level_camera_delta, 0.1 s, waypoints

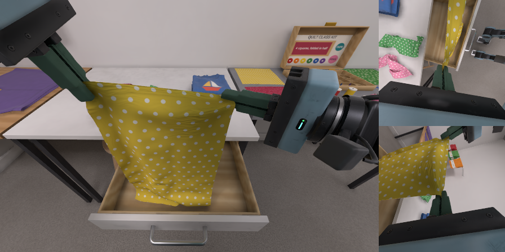R 70 132 219, -83 8 55, -8 -100 3, 2. L -154 103 192, 13 96 23, -1 23 -97, 2. Base. Head 0 42. Camera 1174, 0 67 74, 100 0 0

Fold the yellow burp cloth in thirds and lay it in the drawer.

R500515536499500499498 L500515538500500500498 B500500500
